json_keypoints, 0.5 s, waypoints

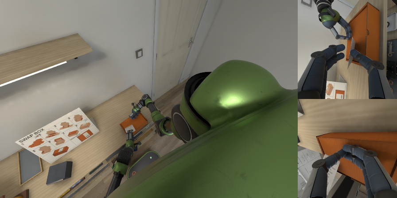R 493 -178 883, 1 53 -85, -1 -85 -53, 0, tips 0 -10 143, 12 -2 142, -12 -2 143. L 360 -85 948, 78 -53 -34, -41 0 -91, 13, tips 0 16 145, 12 -14 146, -12 -14 146. Base. Camera 85 -46 1778, 44 -36 -82, -64 -77 0
{"right": {"points": [491.5, -241.2, 984.9, 492.9, -169.4, 888.3, 492.7, -186.4, 877.7], "thumb": [0.0, -10.0, 143.4], "index": [11.5, -2.0, 142.4], "middle": [-11.5, -1.8, 143.1]}, "left": {"points": [267.4, -21.5, 989.0, 353.9, -85.0, 932.8, 367.1, -85.0, 962.6], "thumb": [0.0, 15.8, 145.5], "index": [11.5, -14.0, 146.4], "middle": [-11.5, -13.7, 146.5]}, "base": [0.0, 0.0, 0.000]}

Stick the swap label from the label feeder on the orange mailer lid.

{"right": {"points": [491.7, -239.9, 978.9, 492.2, -167.5, 882.7, 492.0, -184.4, 872.0], "thumb": [0.0, -9.6, 143.2], "index": [11.5, 5.0, 145.1], "middle": [-11.5, 4.7, 146.2]}, "left": {"points": [268.2, -23.3, 986.1, 355.5, -86.4, 930.7, 368.6, -86.2, 960.7], "thumb": [0.0, 16.2, 145.6], "index": [11.5, -14.1, 146.4], "middle": [-11.5, -13.7, 146.4]}, "base": [-0.1, -0.4, 0.000]}
